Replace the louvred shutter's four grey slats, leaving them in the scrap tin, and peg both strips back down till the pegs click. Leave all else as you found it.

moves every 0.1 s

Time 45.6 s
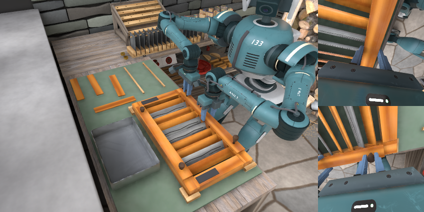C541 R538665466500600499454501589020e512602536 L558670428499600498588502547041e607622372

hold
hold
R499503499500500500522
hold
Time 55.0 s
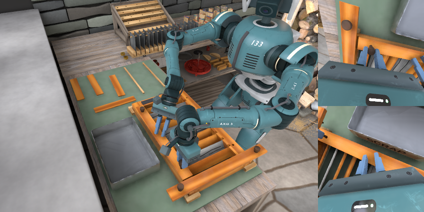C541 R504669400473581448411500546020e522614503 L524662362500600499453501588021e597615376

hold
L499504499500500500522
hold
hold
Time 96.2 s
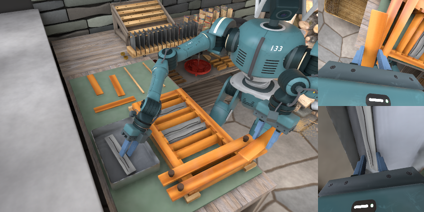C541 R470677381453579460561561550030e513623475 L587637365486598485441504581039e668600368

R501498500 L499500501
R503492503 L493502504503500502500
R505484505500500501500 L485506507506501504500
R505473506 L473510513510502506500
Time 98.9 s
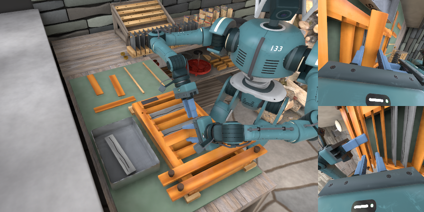C541 R537649406530576443464565567026e501615509 L530656392446563556470424557039e632630377

R502505496
R504510493501500500500
R506514490
R506515488501499501500
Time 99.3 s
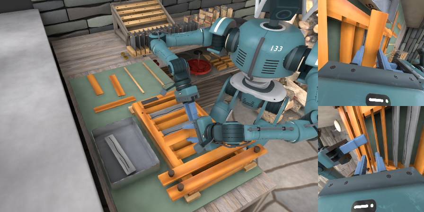C541 R539652403530577444464564568026e501617506 L530656392446563556470424557039e632630377

R506514489501499501500
R505512491501499500474
R502507495
hold
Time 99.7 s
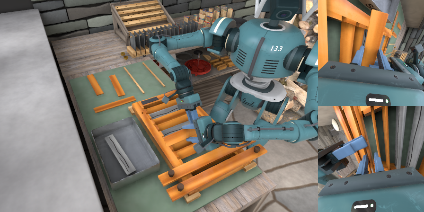C541 R541657400531578445463563568014e502619501 L530656392446563556470424557039e632630377

R500500500
R500500500
hold
L500500500500500500521
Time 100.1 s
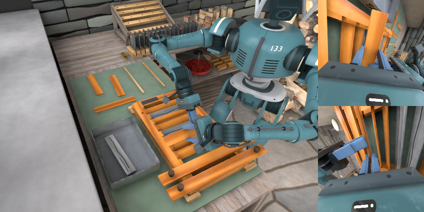C541 R541657399531578445463563568006e502619501 L530656392447564556470424558039e632630377

hold
hold
hold
hold
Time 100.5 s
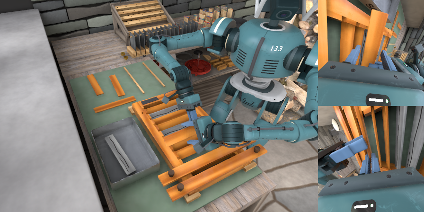C541 R541657399531578445463563568006e502619501 L530656392447564556470424558060e632630377

hold
L501499499
L504495496
L508490492500500500460
L515486487496500497500
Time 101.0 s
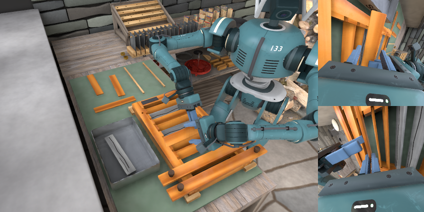C541 R541657399531578445463563568006e502619501 L532653390447564555469424558051e634629377

R501500500 L520486484490501493500e510477491
R503503498499502501500 L523489485483502489500e508467491
R506507496498503502500 L523493487478503486500e503467495
R509512494498504503500 L523496488475502484500e498468498
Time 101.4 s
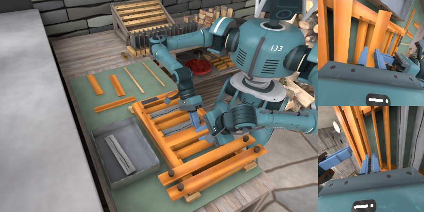C541 R542659398528577443463563568006e502619501 L542649384460584537460448576020e637618373

R511515493498505504500 L523495488475502483500e496469501
R510513494498505503500 L522495489477502484500e497471502
R508509495498503502500 L519494490479502486500
R504504497498502501500 L515495493484502490500
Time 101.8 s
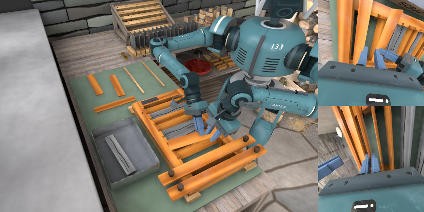C541 R546664396521577439465564568006e503619497 L550647379480598507455484588020e636606374

L510499495490501493500
L505499497495501496500
hold
hold
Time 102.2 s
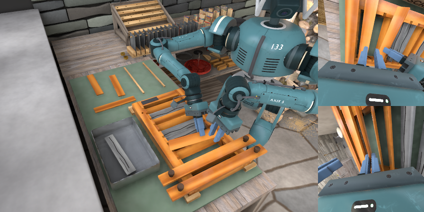C541 R546664396521576439465564568006e503620497 L552646378485599501455492589020e635603374

hold
R505501501500499501500
R509503503
R511504502
R509505500
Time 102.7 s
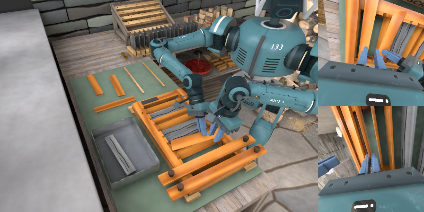C541 R549665396521576439464564568006e504621497 L552646378485599501455492589020e635603374

R508507498
R506508496
R505506497
R504505499501499499500
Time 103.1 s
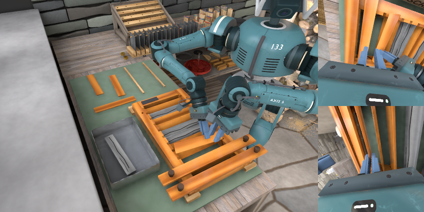C541 R552668395521576439464564568006e504622494 L552647378485599501455492589020e635603374

R503504499501497498500
R502504498502496497500
R502505497503496496500
R502506496503496496500
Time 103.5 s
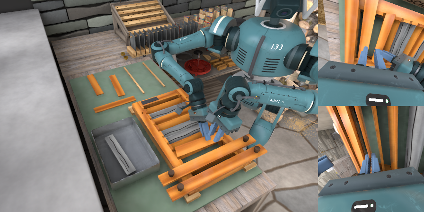C541 R552669394527577442464564568006e505623493 L552647378485599501455492589020e635603375

R503508495
R503510493501499499500
R504512492
R504513490
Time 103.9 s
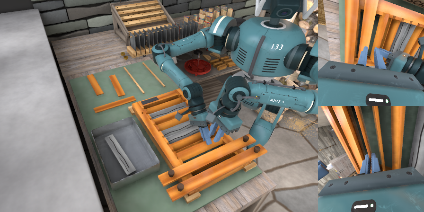C541 R554673391530577444464564568006e506625490 L552646378485599501455492589020e635603375

R504513490500500500500
R504512492
R503507496
hold
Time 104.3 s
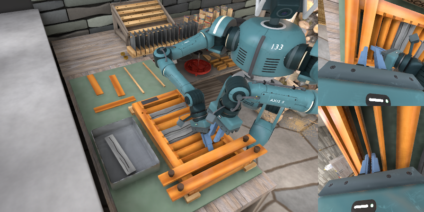C541 R555677388530577443464564568006e508628487 L552646378485599501455492589020e635603375

R500501500
hold
R500501500500500500514
hold
hold
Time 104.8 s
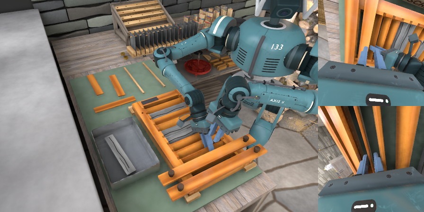C541 R555678388531577444464564568020e508628487 L552647378485599501455492589020e635603375

hold
R499498500
R497493504
R494487510
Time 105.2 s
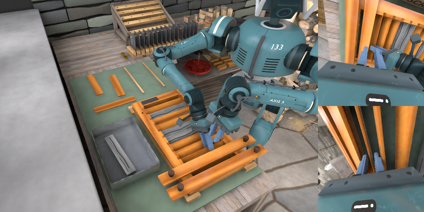C541 R555676389531577443464564568020e508627488 L552647378485599501455492589020e635603375

R491478516
R487473521501501500536 L500500500499500500500
R480476525502504500500 L499503502496500498500
R471485528504508499500e490484530 L498507504492501495500
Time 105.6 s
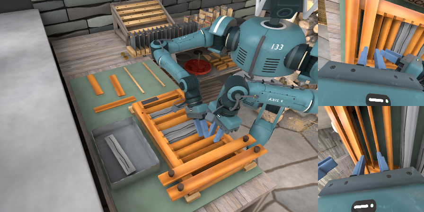C541 R548666399528578444467563570038e504622497 L552647379487599498455496589020e634603375

R459493531507514497500e491487535 L496513508485502490500
R451499534509519497500 L495517511480502487500
R447502537509521497500 L493519513476502484500
R447502537509520497500 L493520513474502483500
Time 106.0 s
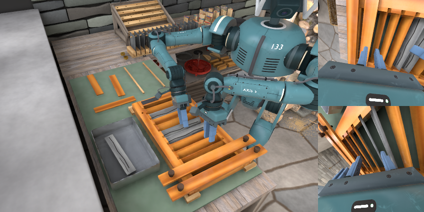C541 R528666413517583447490555583056e501618513 L550654383506595468460531586020e622601382

R447502536509520496500 L493519513475503484500
R448502536510521496500 L494516512477503486500
R448501537510521497500 L495512510482502489500
R448501537510520497500 L496508507488501493500
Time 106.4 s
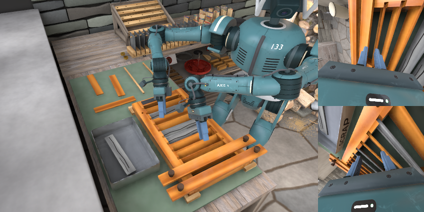C541 R505666429507589456519543588056e501616526 L547660388521578442471562573020e607603396

R448502537509520497500e503493522 L498503503494501496500
R449502537509521497500e503492519
R449502538510521497500 L500500500500500500500
R449502538510520496500
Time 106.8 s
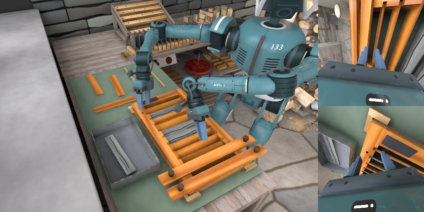C541 R484667445500595467547529583056e502613534 L547661388523576439473565571020e604604399

R449501537510520496500
R449501537510520497500
R450501537509520498500
R450502537509521497500
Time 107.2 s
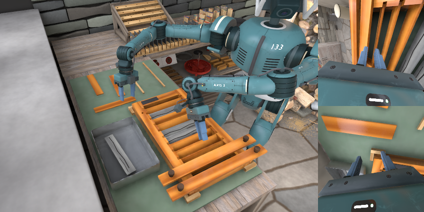C541 R462667461497598481571516569056e503613535 L547661388523576439473565571020e604604399

R450501537510521497500
R451501536510520497500
R454501535509519497500
R459502531508517498500
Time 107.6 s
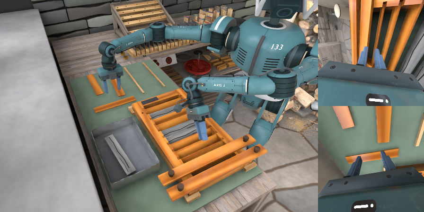C541 R443668476499600494588503547056e501612528 L547661388523576439473565571020e604604399

R469501523506512499500
R479501514504508499500
R489500507503504500500
hold
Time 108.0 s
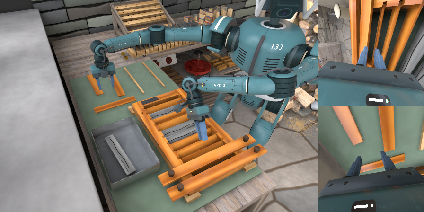C541 R435668482500600500593500537056e500612518 L547661388523576439473565571020e604604399

hold
hold
hold
B499497501
B496492502
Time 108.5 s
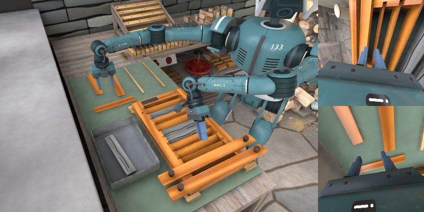C541 R435668481500600501593500537056e500612518 L547661389523576439473565571020e604604400

L500500500 B493487504
B491482506
B489477507
B487472509
